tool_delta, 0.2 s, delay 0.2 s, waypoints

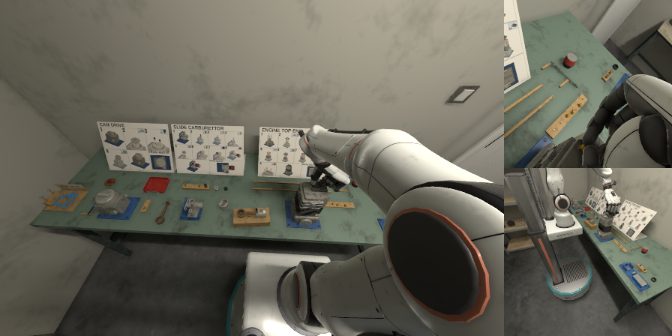R 290 599 415, -11 99 -2, 98 11 16, 0, tips 19 57 154, 28 75 155, 9 64 90, -14 61 80, -31 60 72. Base. Head 3 49. Camera 1634, 0 76 65, 100 0 0

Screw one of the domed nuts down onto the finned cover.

R501499493510494468500t501493500i499507500m500500502r500499501l501499501 B500500500
